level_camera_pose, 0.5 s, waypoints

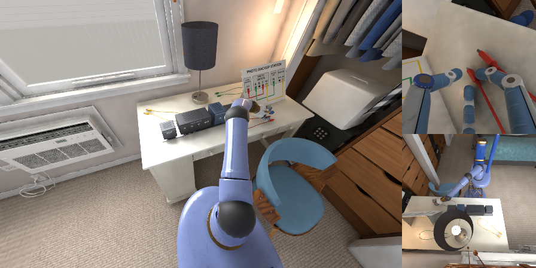R 477 633 738, 78 57 27, -53 82 -20, 25, tips 0 -21 146, 18 10 146, -18 10 146. Base. Camera 655, 0 75 66, 100 0 0
R619658434578557527447582480025t500500500i500500500m500500500 B500500500

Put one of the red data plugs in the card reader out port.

R620659434578556527447583480021t500503499i497498499m503499499
